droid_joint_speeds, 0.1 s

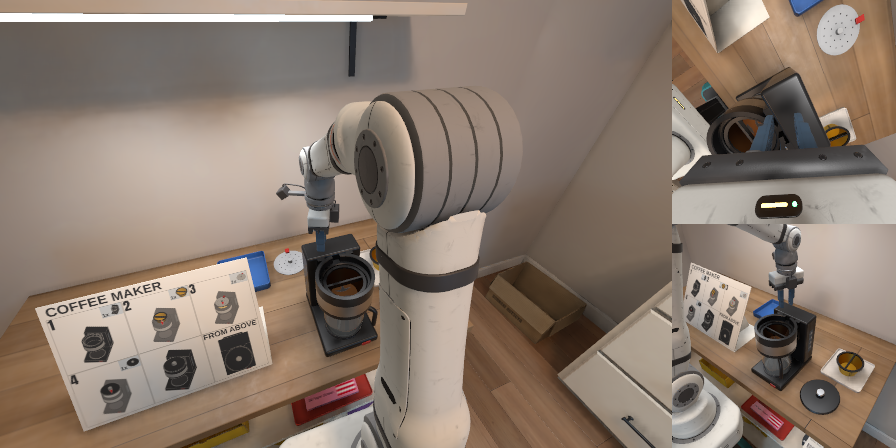R joints -1 10 110 0 60 -69, 504 5 270, 0 0 -100, 94 -35 0, 29. Torso joints 487. Base. Camera 6 124 731, 75 -24 -62, -30 -95 0

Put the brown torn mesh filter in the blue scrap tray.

[0.14, -0.45, 0.56, -0.05, -0.15, -0.77, 0.74, 0.000, 0.000, 0.000, 0.00]
